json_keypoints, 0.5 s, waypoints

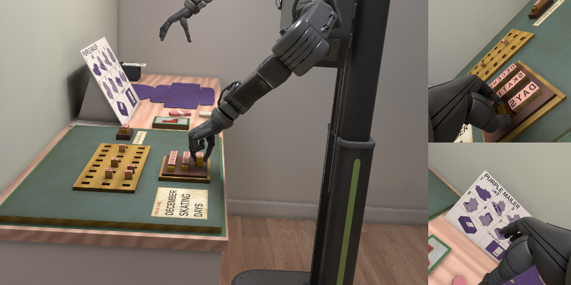R 475 -352 1100, 0 0 -100, 100 0 0, 81, tips 13 -10 103, 18 89 104, 3 90 105, -11 90 102, -24 88 86. L 363 266 861, 0 0 -100, -100 1 0, 6, tips 13 -26 104, 13 -51 105, 6 -37 53, -8 -36 47, -18 -35 43. Base. Camera 359 1654 1343, -2 -95 -30, -100 0 6
{"right": {"points": [475.7, -352.1, 1220.3, 425.1, -352.1, 1100.4, 525.7, -352.1, 1100.2], "thumb": [12.5, -10.4, 103.3], "index": [17.7, 89.0, 104.3], "middle": [3.3, 89.6, 105.3], "ring": [-10.5, 89.9, 102.2], "little": [-23.7, 87.8, 85.8]}, "left": {"points": [362.9, 265.8, 981.4, 349.8, 266.1, 861.4, 375.8, 265.8, 861.4], "thumb": [12.5, -25.7, 104.4], "index": [12.9, -51.2, 105.5], "middle": [5.8, -37.4, 53.0], "ring": [-8.2, -35.9, 46.9], "little": [-18.4, -35.2, 42.6]}, "base": [0.0, 0.0, 0.000]}

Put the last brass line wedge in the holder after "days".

{"right": {"points": [475.8, -352.3, 1220.3, 425.2, -352.1, 1100.4, 525.8, -352.1, 1100.2]}, "left": {"points": [364.3, 259.2, 978.3, 354.3, 259.5, 858.3, 374.3, 259.3, 858.3], "thumb": [13.7, -39.0, 100.6], "index": [15.0, -38.2, 100.7], "middle": [5.7, -37.4, 52.9], "ring": [-8.3, -35.2, 47.6], "little": [-18.0, -34.8, 43.4]}, "base": [0.1, -0.2, 0.000]}
